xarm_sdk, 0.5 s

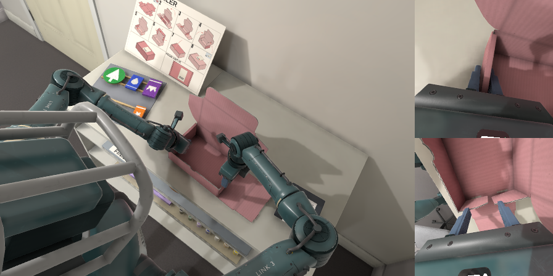R 479 -94 80, -1 0 -100, 100 -3 -1, 61. L 511 134 26, 61 -1 -80, -1 -100 1, 16. Base. Camera 65 -217 968, 46 26 -85, 62 -78 9
right.set_servo_cartesian([478.9, -93.5, 80.1, -179.4, 0.2, 88.3])
right.set_gripper_position(471)
left.set_servo_cartesian([511.1, 133.9, 25.7, 179.6, -37.3, -0.5])
left.set_gripper_position(125)
base.move(0.0, 0.0, 0.0)

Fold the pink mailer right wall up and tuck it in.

right.set_servo_cartesian([468.5, -142.1, 84.7, -179.3, 0.6, 69.0])
right.set_gripper_position(0)
left.set_servo_cartesian([511.8, 134.9, 17.5, 180.0, -38.2, -0.5])
